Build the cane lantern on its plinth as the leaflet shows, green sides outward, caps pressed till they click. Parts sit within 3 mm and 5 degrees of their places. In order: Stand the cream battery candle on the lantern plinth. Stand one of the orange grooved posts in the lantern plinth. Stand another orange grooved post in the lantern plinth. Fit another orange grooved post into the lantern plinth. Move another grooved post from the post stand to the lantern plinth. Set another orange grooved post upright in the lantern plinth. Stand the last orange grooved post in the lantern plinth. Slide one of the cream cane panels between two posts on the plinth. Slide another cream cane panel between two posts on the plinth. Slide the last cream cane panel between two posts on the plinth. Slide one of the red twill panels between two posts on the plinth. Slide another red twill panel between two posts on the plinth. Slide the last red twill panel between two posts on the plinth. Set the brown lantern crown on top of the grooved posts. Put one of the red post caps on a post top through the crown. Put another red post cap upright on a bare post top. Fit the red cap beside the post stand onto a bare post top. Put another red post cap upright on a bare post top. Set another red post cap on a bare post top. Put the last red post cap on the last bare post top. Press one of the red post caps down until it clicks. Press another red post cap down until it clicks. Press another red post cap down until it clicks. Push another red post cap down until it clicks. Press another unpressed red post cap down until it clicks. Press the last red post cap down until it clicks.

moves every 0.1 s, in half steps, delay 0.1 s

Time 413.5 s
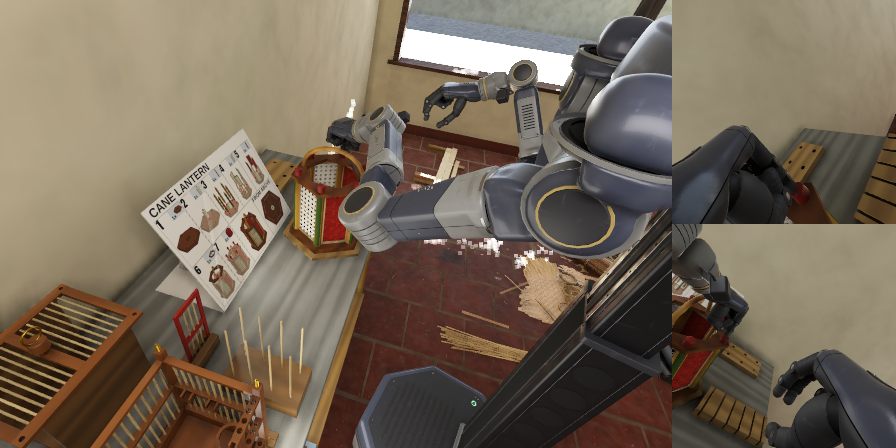C541 R578602490465593513413463533027t515526624i524567626m507567625r490540566l479539560e635622431 L514623478488594531556533424000t521456580i518454624m506456574r490460566l477462560e520593364

L529470461494536496500i499499500
L531484461491550495500
L528494464490558496500
L525496468488560497500
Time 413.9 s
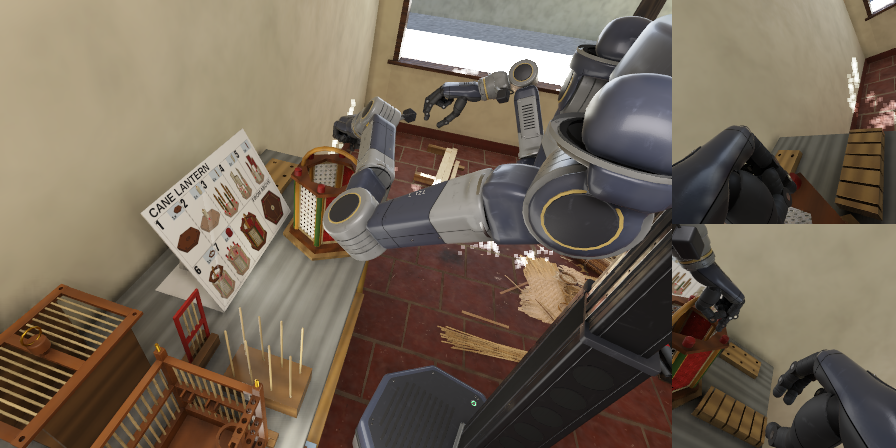C541 R578601490465593513413463533027t515526624i524567626m507567625r490540566l479539560e635622431 L521619471501596527528526408000t521456580i518455624m506456574r490460566l477462560e513592356

L526498469488556498500e469470483
L530498468490550498500
L528502469493540499500
L523508473496526500500
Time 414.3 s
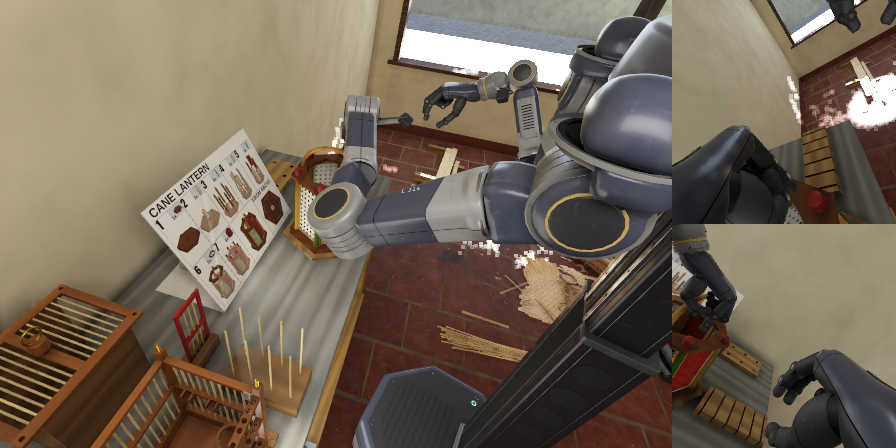C541 R578602490465593513413463533027t515526624i524567626m507567625r490540566l479539560e635622431 L527620464509598518493519402000t521456580i518455624m506456574r490460566l477462560e509588353

L516516480497512499500
L507520491499504498500
L501520497
L499520498
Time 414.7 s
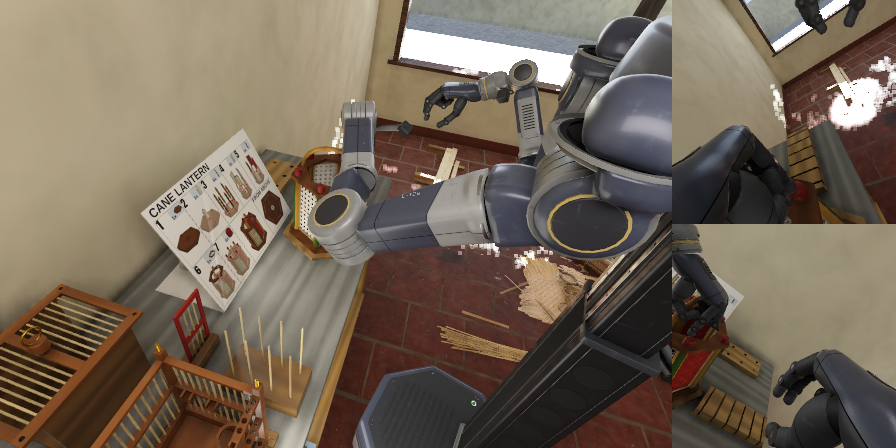C541 R578602490465593513413463533027t515526624i524567626m507567625r490540566l479539560e635622431 L529624462511598517488518402000t521456580i518455624m506456574r490460566l477462560e509590352

L500520496
L500530496
L500532496i499495502
Li499495502
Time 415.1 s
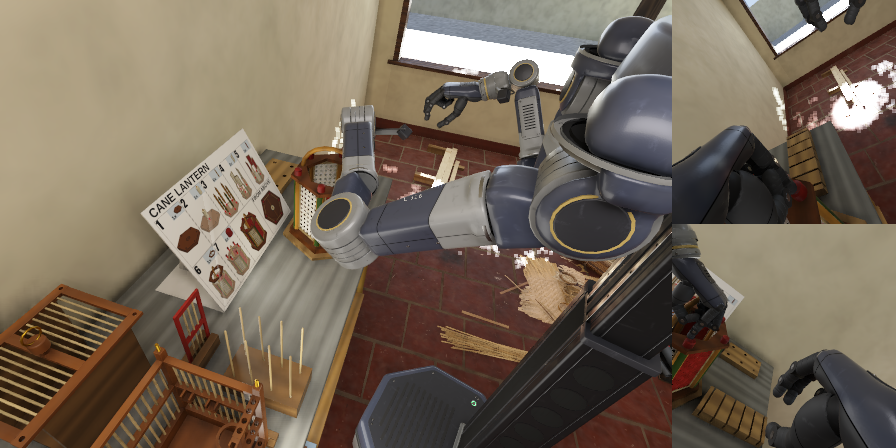C541 R578601490465593513413463533027t515526624i524567626m507567625r490540566l479539560e635622431 L530624462511598519488520403000t521456580i518455623m506456574r490460566l477462560e510591351

L498532496i499494502
Li499496501
Li499495501
hold
